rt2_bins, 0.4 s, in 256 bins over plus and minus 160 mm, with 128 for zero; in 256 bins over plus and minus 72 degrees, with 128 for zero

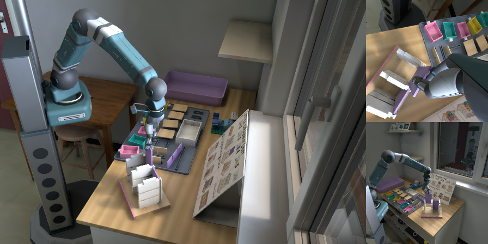R 320 -460 211, -8 -58 -81, 8 80 -59, 0, tips 40 52 118, 21 48 122, 5 40 64. Base. Camera 49 -1319 948, 34 75 -56, 92 -38 5

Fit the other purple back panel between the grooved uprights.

0 128 128 91 128 128 128 255 128 128 128 128 128 128 128 128 128 128 128 128
